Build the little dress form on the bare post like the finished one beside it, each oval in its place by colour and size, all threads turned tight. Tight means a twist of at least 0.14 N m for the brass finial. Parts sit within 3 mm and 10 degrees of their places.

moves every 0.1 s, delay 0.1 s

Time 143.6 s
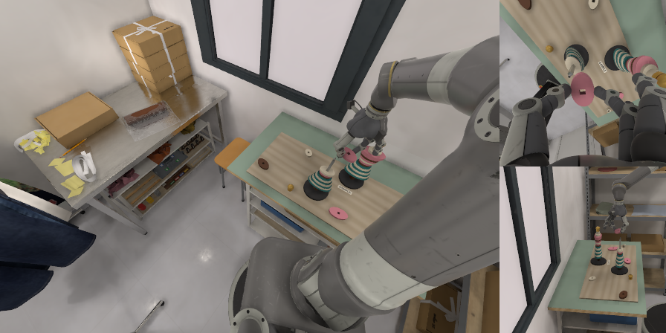C555 R589631362500600500594500534040t500467676i530595676m500530678r470594676e562518278

R483507503500474501500
R489506501500483500500e504501500
R494505501500490500500
hold
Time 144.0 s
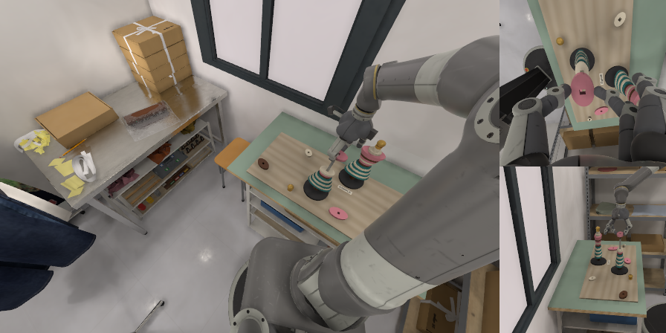C555 R582634364500600500575500566040t500467676i530595676m500530678r470594676e563519279

hold
hold
hold
R500503499501499500500
R500506499
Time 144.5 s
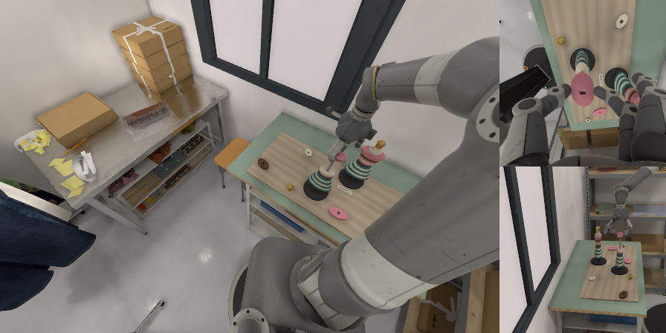C555 R582634364500600500575500566040t500467676i530595676m500530678r470594676e563519278

R500508499500499500500
R500510500
R500510500
R500509500
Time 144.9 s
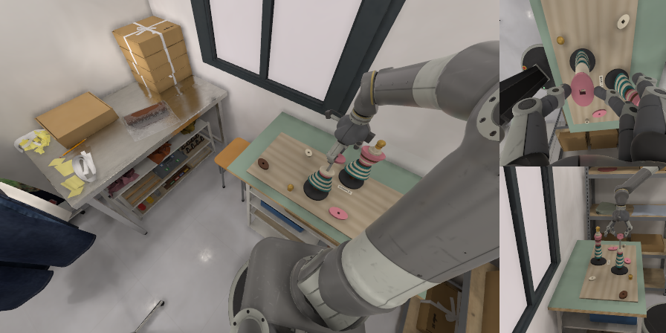C555 R582638363500600500574500567040t500467676i530595676m500530678r470594676e564519280

R499510499
R499512499
R500514500
R500518500
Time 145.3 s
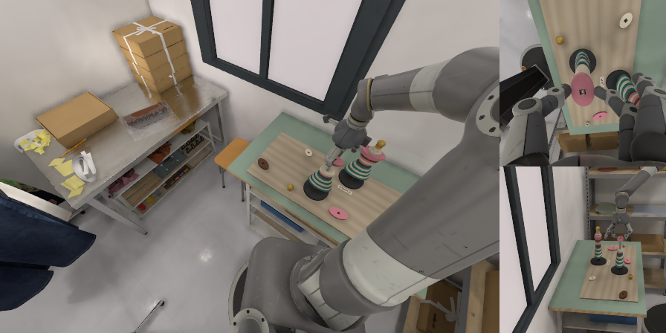C555 R582642363500600500574500567040t500467676i530595676m500531678r470594676e566520281

R501525500
R501529500
R500524500
R500516500
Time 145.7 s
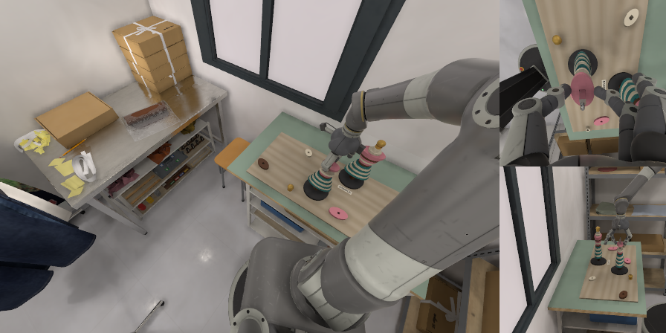C555 R582653363500600500574500567040t500467676i530595676m500530678r470594676e570523286

R500510499
R500506499
R500504500
R500503500t500506498i500499500m500492498
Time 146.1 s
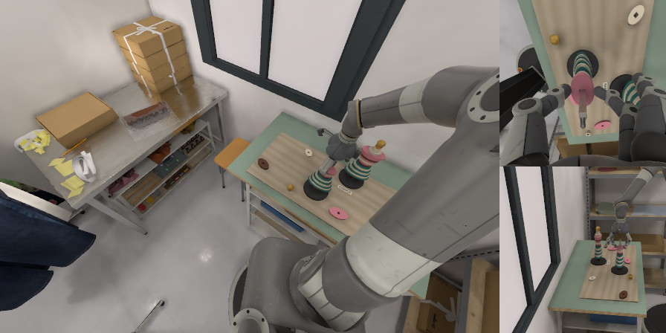C555 R582658363500600500574500567040t500467676i530595676m500530678r470594676e572524289

R500502500t500502500i500499500m500497500
R500501500t500499500i500501500m500501500
R500501500t500498500i500501500m500502500
Rt500496500m500503500
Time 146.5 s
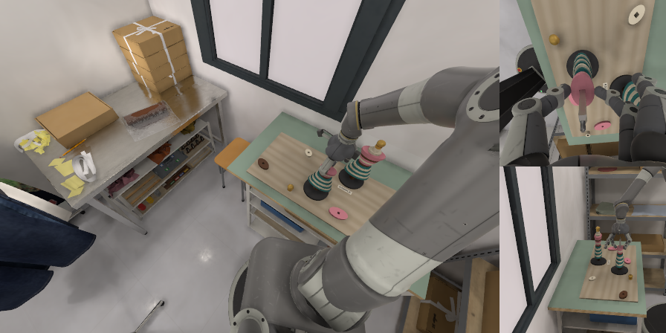C555 R582659363500600500574500567043t500466676i530595676m500532678r470594676e573525290

Rt500495500m500504500
Rt500495500i500514492m500505500r500513493
Ri500519489r500517491
Rt500498500i500520488m500502500r500522488
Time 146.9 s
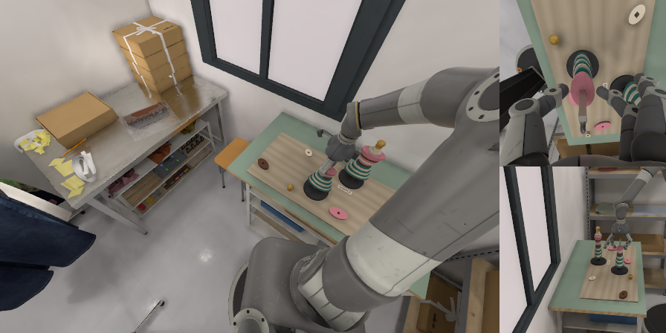C555 R582659363500600500574500567052t500461676i530602673m500537678r470600673e573525290

R500497500i500516488r500514491
R500492500i500511491r500512491
R497483503t500497500i500507494m500503500
R491474508i500504497r500504497
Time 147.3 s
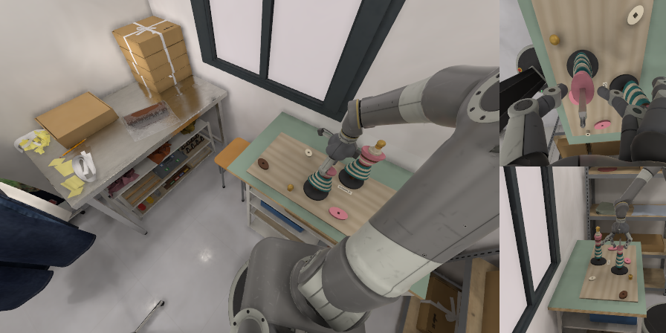C555 R581655364500600500574500567055t500460676i530622659m500538678r470618663e571523288

R481473516r500505496
R469482528500501500500r500505496
R460497537r500504496e502510526
R457510540499501500500e505516535
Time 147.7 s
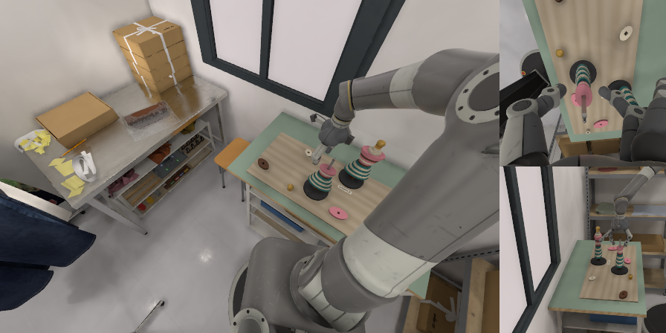C555 R571647373500600501575499567059t500458676i530624657m500540678r470623659e567523289

R457518538500502500500
R457522535
R456525532501502501500
R456529528501503501500
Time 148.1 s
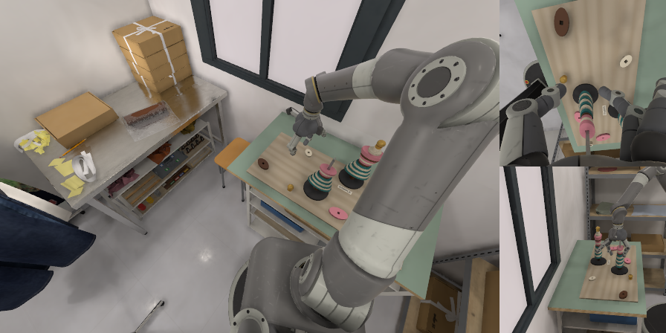C555 R552656389500600499576500565059t500458676i530624657m500540678r470624657e568531306

R456534523501504500500
R456538516501506500500
R458541511501506500500e484525531
R463544509501504500500
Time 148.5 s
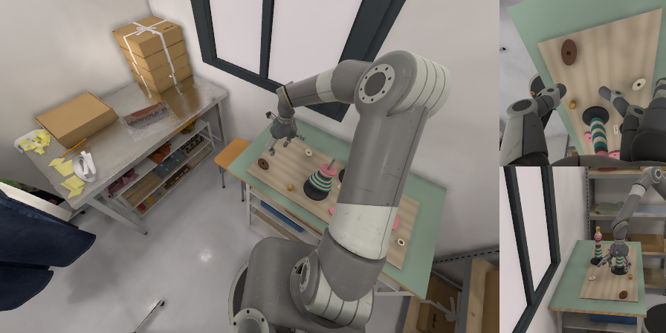C555 R532671398500600499581501559059t500458676i530624657m500540678r470624657e561542323

R468543507501502500500
R475538505502502500500
R483531503
R492521501
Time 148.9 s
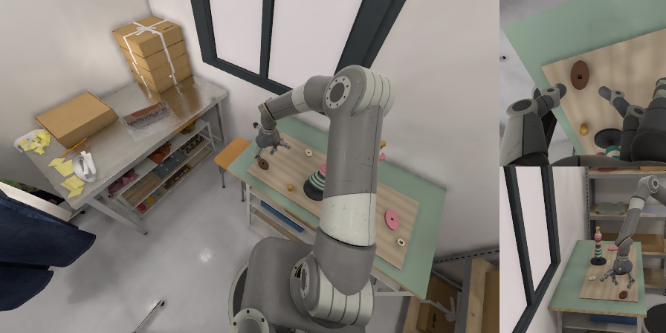C555 R518691401501600500583500555059t500458676i530624657m500540678r470624657e552556336

R498513501
R500505500
hold
hold
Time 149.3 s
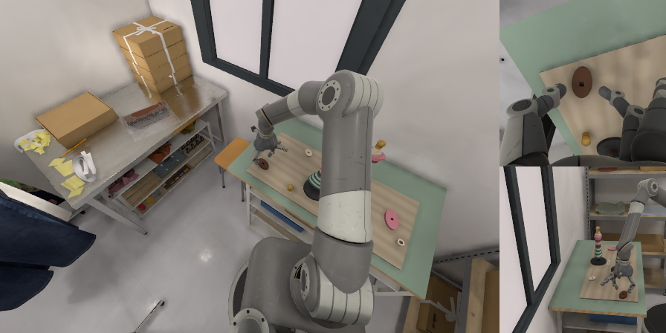C555 R517694402500600500583500556059t500458676i530624657m500540678r470624657e551558337

hold
R500507500
R501515499
R501519499
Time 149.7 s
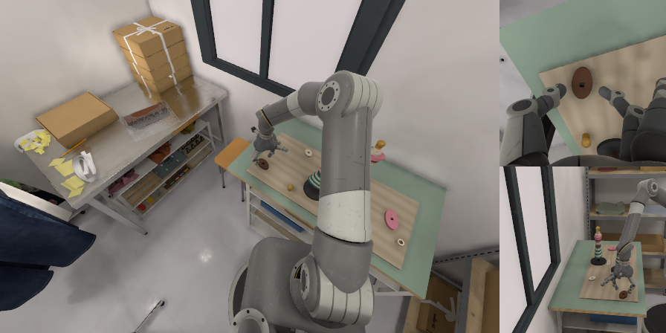C555 R517696402500600500583500555059t500458676i530624657m500540678r470624657e551558338

R500519500t500504500m500496500
R500514500t500512500m500488500
R500508500m500488500
R500504500t500503499i500499501m500495499r500499501
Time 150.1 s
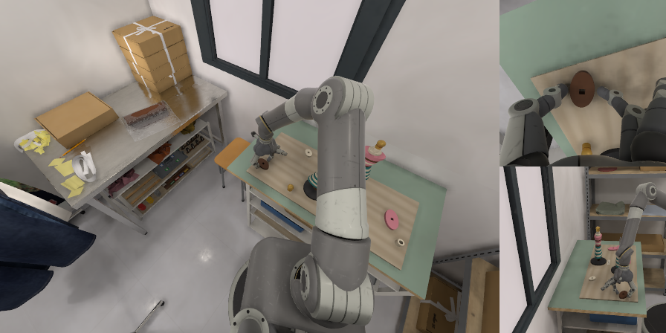C555 R518703401500600500583500556049t500462676i530624657m500535678r470624657e550563341

Rt500507499i500494505m500491498r500494505
Rt500509498i500493506m500488497r500493506
Ri500492506r500492506
Ri500492506r500492506
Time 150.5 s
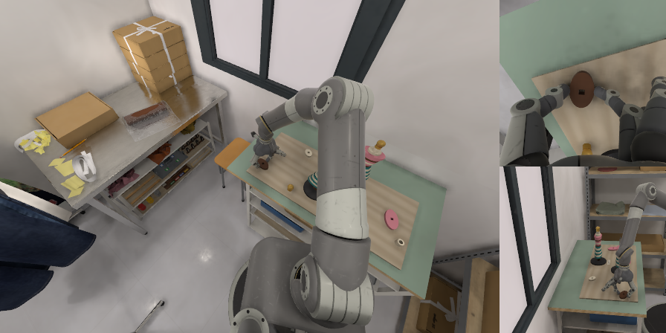C555 R517703401500600500583500556043t500464676i530619662m500530677r470619662e550563341

Ri500492506r500492506
R502503501i500492505r500492505
R502498500i500492505r500492505
R503490500i500492505r500492505e503493496
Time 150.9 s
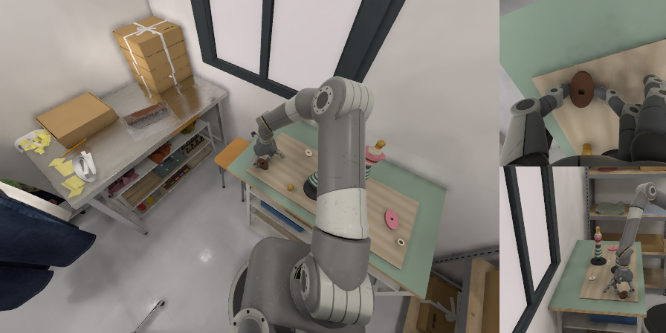C555 R517703401500600500583500556043t500464676i530609669m500530677r470609669e550563341

R506476498t500509498i500492505r500492505e507484490
R510464494500499499500i500492504r500492504e509476483
R516456490500497500500m500489497r500493504
R521451489500496500500i500496502r500494503
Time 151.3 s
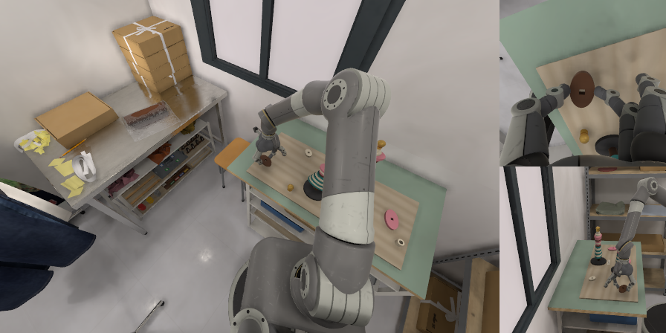C555 R521691400501600501582499557042t500465676i530599674m500531678r470600674e553556336

R526448487499497500500i500496501
R528449485499497500500
R530451485499496500500
R532452485499496500500
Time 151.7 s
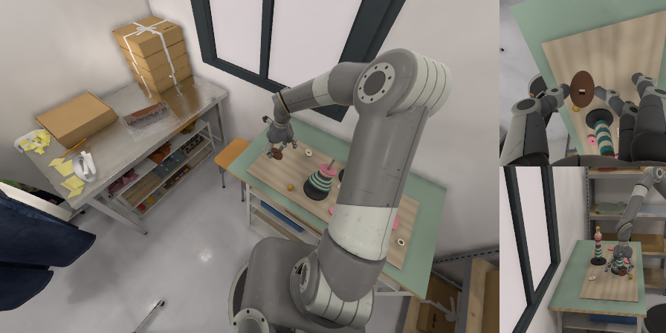C555 R532669394500600501579499561042t500465676i530594676m500531678r470595676e559541322

R533453484499496500500e512476464
R533453484499495500500
R534454483499494500500
R536456482499494500500
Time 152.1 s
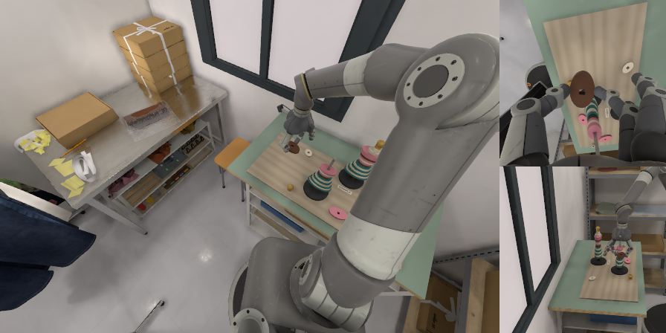C555 R547648387500600502575499567042t500465676i530594676m500531678r470595676e564529305

R538460479498493500500
R541466476498493500500
R545479472499493500500
R545491469499494500500
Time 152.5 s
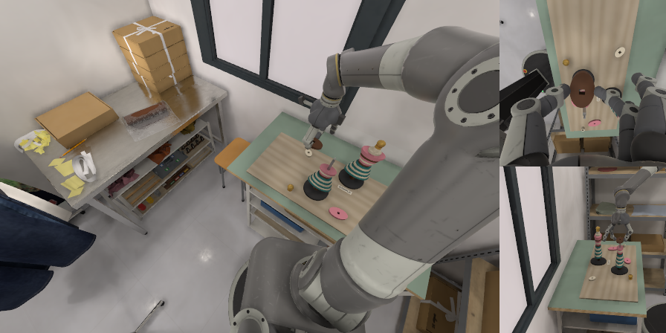C555 R564632377500600501567499574042t500465676i530594676m500531678r470595676e563522288

R539500471499496500500
R531506477499497500500
R520509484
R511508491
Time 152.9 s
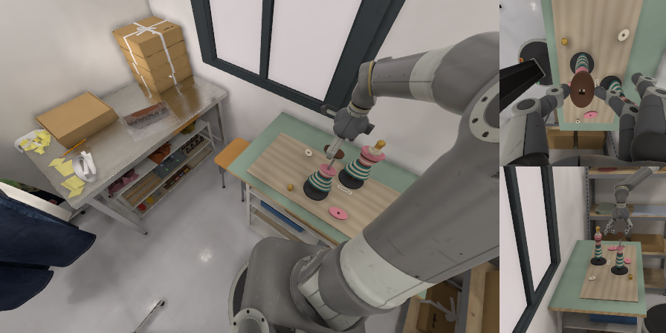C555 R580633365500600500563500578042t500465676i530594676m500531678r470595676e561519279

R505504496
hold
hold
hold
R499503500
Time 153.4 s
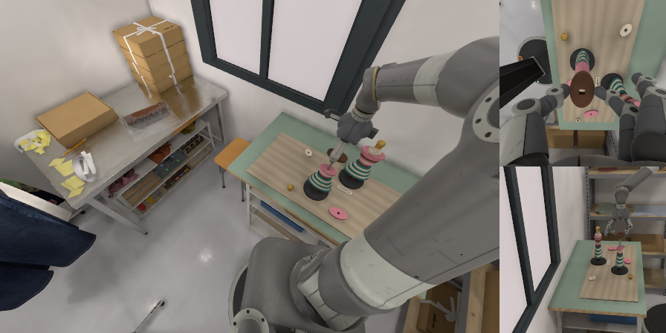C555 R582634364500600500563500578042t500465676i530594676m500531678r470595676e562519279

R499506500
R499508501
R500509501500499500500
R500509500
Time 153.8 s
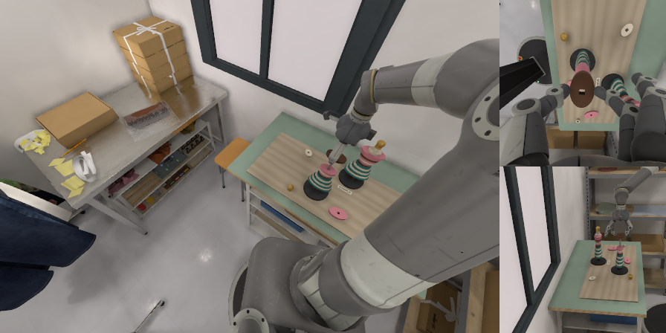C555 R582636364500600500563500578042t500465676i530594676m500531678r470595676e563519280

R500509499
R500510499
R500512500e508503503
R500515500
